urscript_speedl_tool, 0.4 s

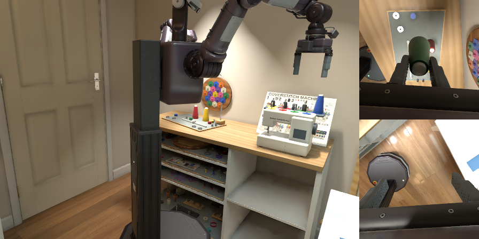R 490 50 940, 0 100 0, 41 0 -91, 110. L 41 113 1923, 0 100 0, 83 0 56, 34. Base. Camera 1251, 1 25 97, 100 -3 0

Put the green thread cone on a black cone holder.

speedl(in_tool([0.000, -0.001, 0.000, 0.00, 0.00, 0.00]), a=5) # right
rq_move(0) # right
speedl(in_tool([0.001, 0.000, 0.000, 0.00, 0.00, 0.00]), a=5) # left
rq_move(182) # left
set_base([0.000, 0.000, -0.217])
